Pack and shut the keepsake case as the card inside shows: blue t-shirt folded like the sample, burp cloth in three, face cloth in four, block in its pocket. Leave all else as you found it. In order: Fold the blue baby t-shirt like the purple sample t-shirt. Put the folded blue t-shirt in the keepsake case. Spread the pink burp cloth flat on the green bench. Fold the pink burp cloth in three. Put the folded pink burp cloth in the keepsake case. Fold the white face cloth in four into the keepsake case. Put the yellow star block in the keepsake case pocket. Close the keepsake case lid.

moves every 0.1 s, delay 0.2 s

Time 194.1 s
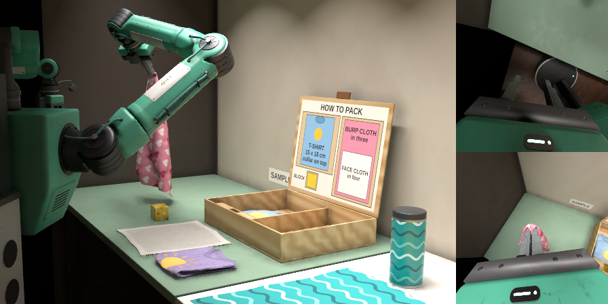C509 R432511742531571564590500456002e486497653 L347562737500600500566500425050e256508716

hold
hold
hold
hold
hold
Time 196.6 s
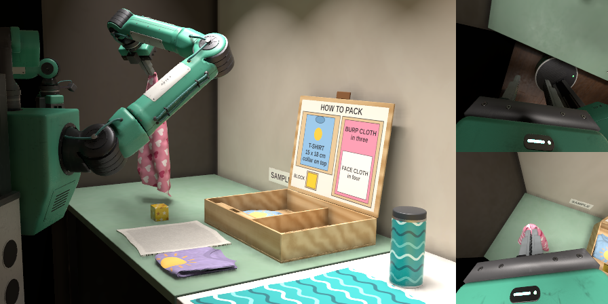C509 R432511742531571564590500456002e486497653 L347562737500600500566500425050e256508716

hold
hold
hold
hold
hold
hold
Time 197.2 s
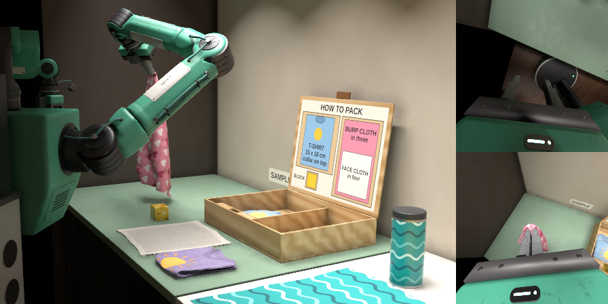C509 R432511742531571564590500456002e486497653 L347562737500600500566500425050e256508716

hold
hold
hold
L510496496504501495500
L521493493507503491497
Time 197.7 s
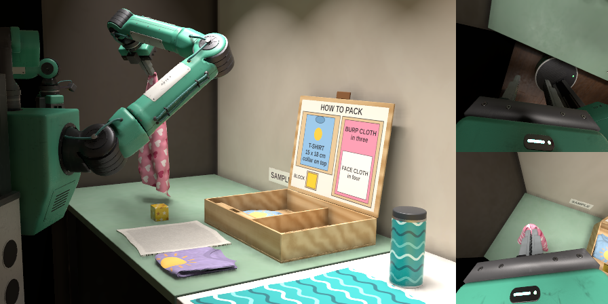C509 R432511742531571564590500456002e486497653 L347562737500600500566500425050e256508716

L525492492508504490500
L525493493508503489497
L524494494509503488500e500498499
L522495494509504489500e500498499
L522495493508504489500e501500500
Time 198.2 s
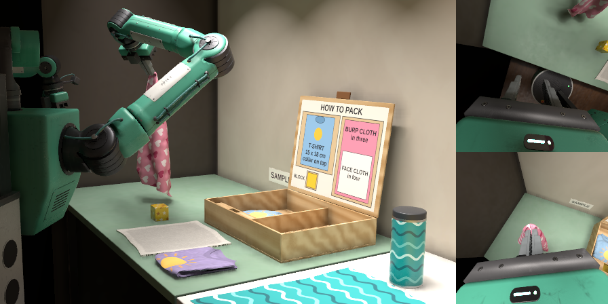C509 R432511741531571564590500456002e486497653 L359559734517598513562499422047e257507716

L522496494508503489500
L522497495509503489497
L521498495509503489500
L520498496508503488500
L520499496508503486500
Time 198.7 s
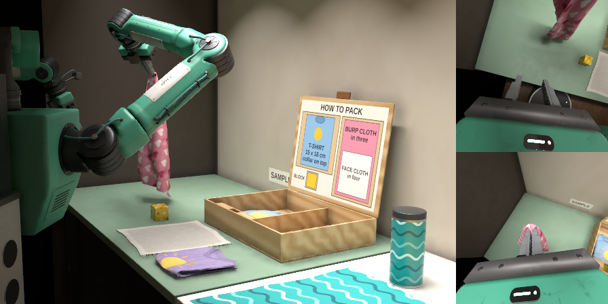C509 R432511742531571564590500456002e486497653 L371557731538589526557500418044e258507715

L520500496508503485500e498506503
L519500496508504486500
L519499496508504486500
L519500497508503486500
L518501497508503486500
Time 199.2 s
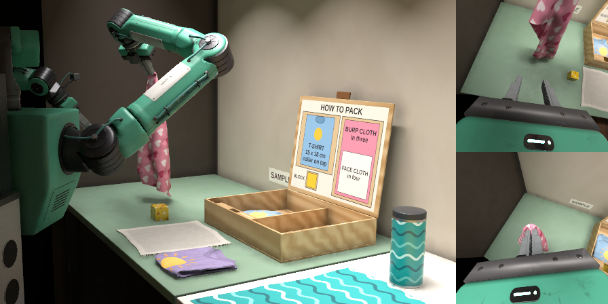C509 R432511741531571564590500456002e486497653 L383557730560571535551499414044e257509717

L518501497508503486500
L518501498508503486500
L516501498508503487500
L509500498505502491500e503520509
hold
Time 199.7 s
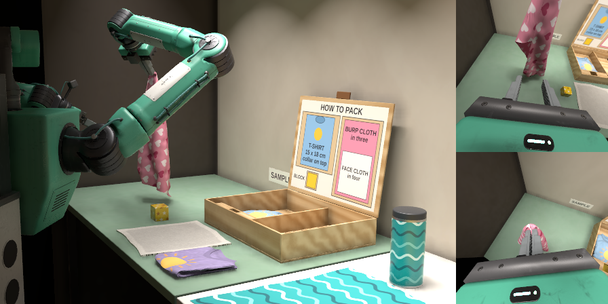C509 R432511742531571564590500456002e486497653 L393558729578548540546499411044e259520723

R499498498 L499499498501500500500
L499499499
hold
hold
hold
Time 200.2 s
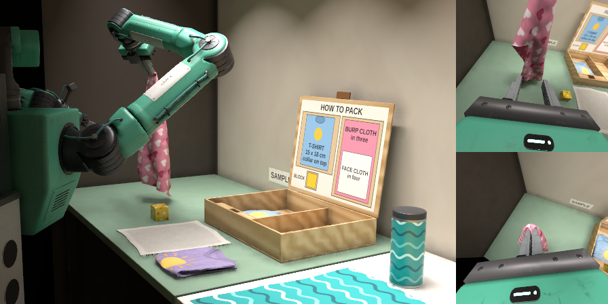C509 R432511741531571564590500456002e486497653 L395559728581542541545500411044e260524725

hold
hold
hold
hold
hold
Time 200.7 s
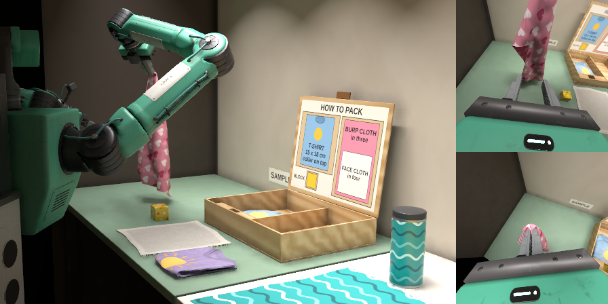C509 R432511742531571564590500456002e486497653 L395559729581543541545500411044e260524725

hold
R499499499498495495500e499498499
R499499499497490491500
R499499498497489491500
R500500498497489491500
R500500499497489490500
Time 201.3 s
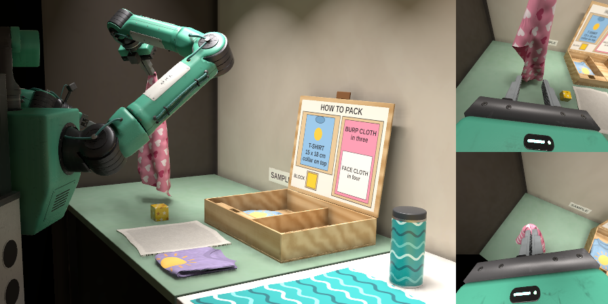C509 R432511742531570564592495460002e486497653 L395559729581543541545500411044e260524725

R499499499497489490500
R499499499497489491500
R499499499497489491500
R499499499497489491500
R499499499497489491500
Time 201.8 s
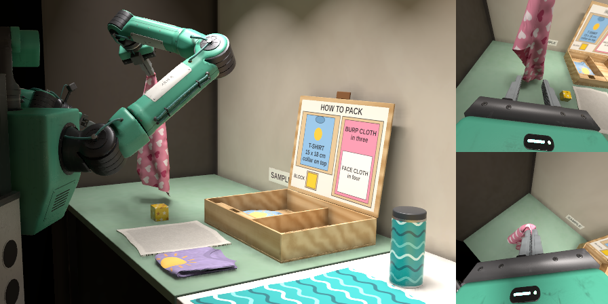C509 R432512741530569566595476481002e487498652 L395559729581543541545500411044e260524725

R499499499497489490500
R499499498497489490500
R499499498497489491500e501500498
R500499499497489491500
R499499499497489491500
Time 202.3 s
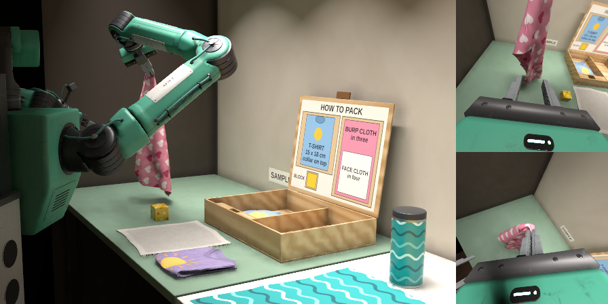C509 R431512742528567568591459503002e488499651 L395559729581543541545500411044e260524725

R499500499496489490500
R499500499497489490500
R499499499497489491500
R500499499497490491500
R499499499497490491500
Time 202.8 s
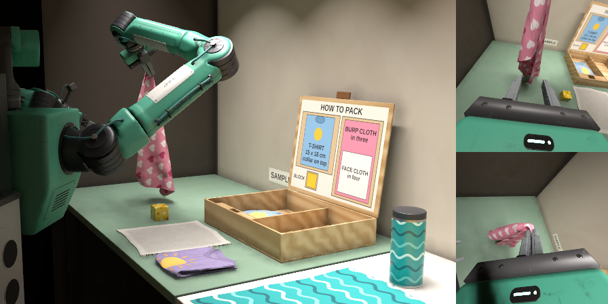C509 R431512742526567570578443526002e489500650 L395559729581543541545500411044e260524725

R499500499497489490500
R499500498498489489500
R499499498498489490500e501500497
R499499499498490490500
R499499499499490490500
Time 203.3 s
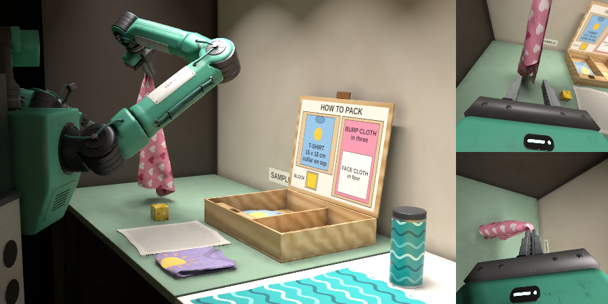C509 R432512741524566571559432544002e490501650 L395559729581543541545500411044e260524725

R499500499499489489500
R499499499498489489500
R499499499498490490500
R499499499498490490500
R499500499498489490500
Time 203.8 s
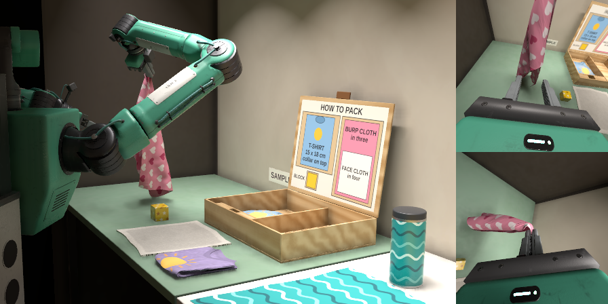C509 R432512742523564573534424556002e491502649 L395559729581543541545500411044e260524725

R499500499498489490500
R499499499498490490500
R499499499498490489500
R499499498498489489500
R499499498499489490500e502501497
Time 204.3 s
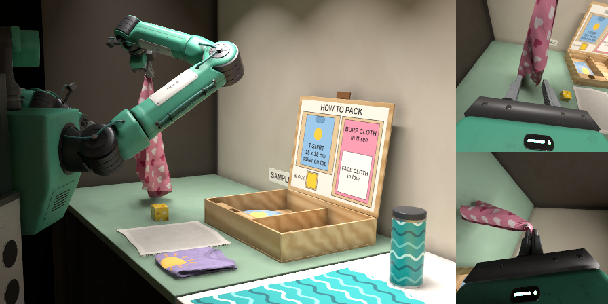C509 R432513742520563575510423562002e493503648 L395559729581543541545500411044e260524725

R500500499499490490500
R499500499498490490500
R498500499498489490500
R499499499498489489500
R499499499498490490500
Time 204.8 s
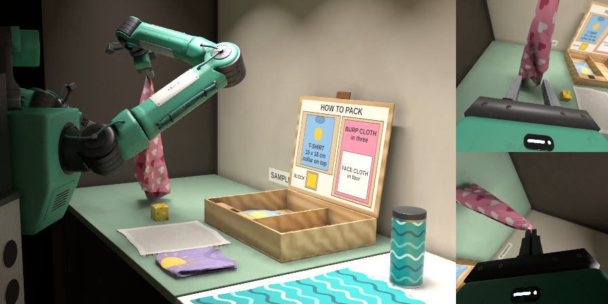C509 R432513741518562577482425564002e494504647 L395558729581543541545500411044e260524725

R499499499499494494500
hold
hold
hold
hold
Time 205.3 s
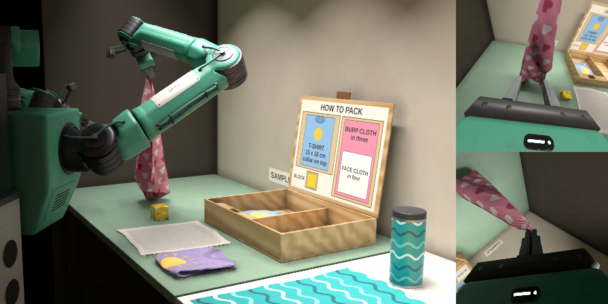C509 R432513742515562577461432562002e495505646 L395559729581543541545500411044e260524725

hold
hold
hold
hold
hold
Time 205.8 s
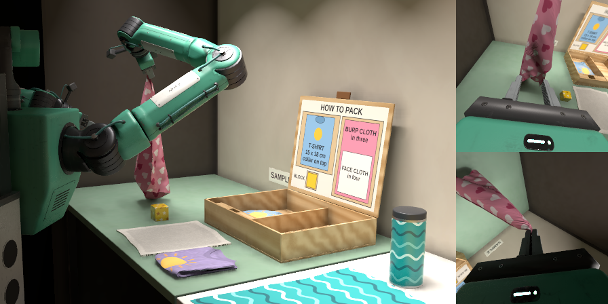C509 R432513742515562577461432562002e495505646 L395559729581543541545500411044e260524725

hold
hold
hold
hold
hold
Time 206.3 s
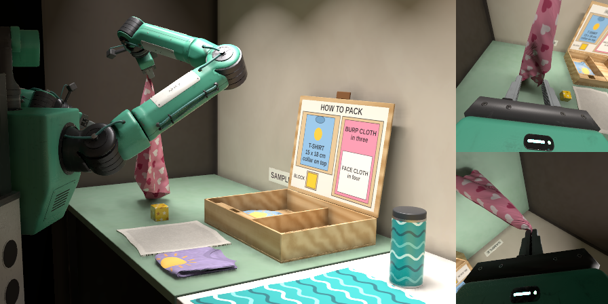C509 R432513742515562577461432562002e495505646 L395559729581543541545500411044e260524725

hold
hold
hold
hold
hold
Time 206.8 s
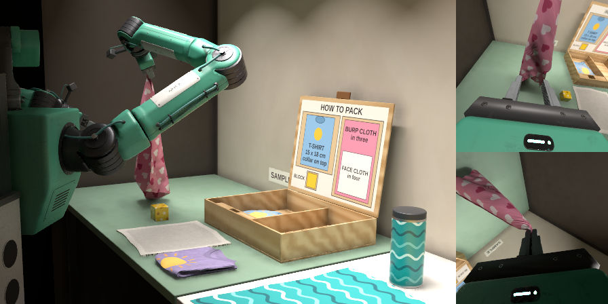C509 R432513742515562577461432562002e495505646 L395559729581543541545500411044e260524725

hold
R499495498 L502507498501500498500
R499491498 L504516497502500497500
R499490499 L505520497502499496500
R499491500 L505519498502499496500
R498490499 L505518497501499497500
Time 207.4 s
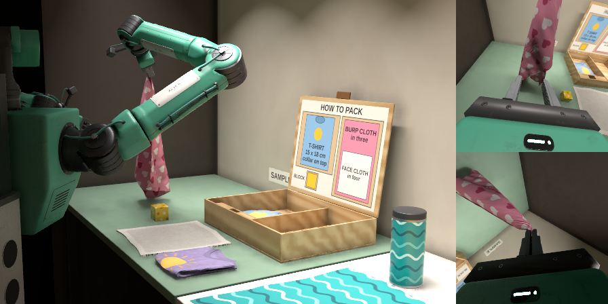C509 R432511741515562577461432562002e494505646 L396562728582540541545500411044e261529727

R498490498 L505519497501500497500
R499490498 L505519497502500496500e507527506
R499490499e496495499 L505519497502499496500
R499490500 L505519497502499497500
R498490499 L505518497502500497500
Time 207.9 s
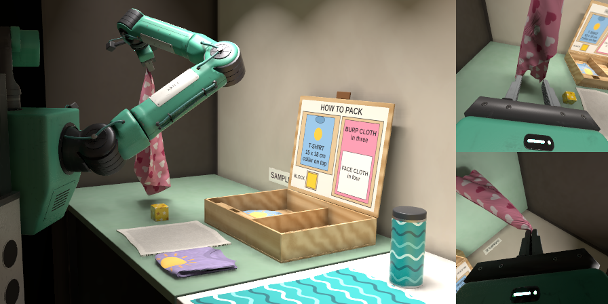C509 R431507741515562577461432562002e493503646 L399572727583534543546500411044e265544732

R498491499 L505518498502500497500
R499490499 L504519498502499496500
R499490499 L504519497502499496500e504528501
R499490499 L505519497502499497500e506527500
R499490499 L505518497502499497500e505528499
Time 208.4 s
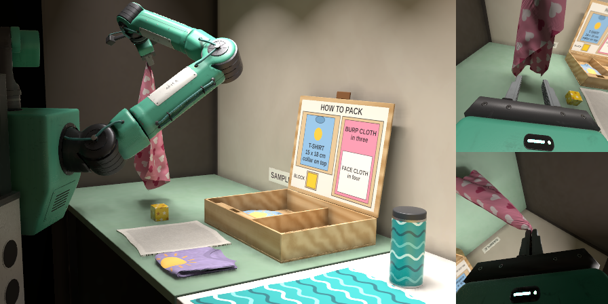C509 R431502742515562577461432562002e492501646 L402584726585527546547500412044e269560734

R499491499 L505517497501500497500e503526498
L502510498501500498500e502516498
L500503499e501506499
Le499501500
hold
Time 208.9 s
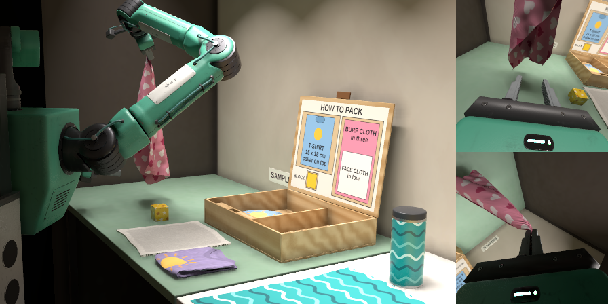C509 R431498742515562577461432562002e490499646 L405593725586521547548500412044e272573733

hold
hold
L498499500
hold
L498498500
hold
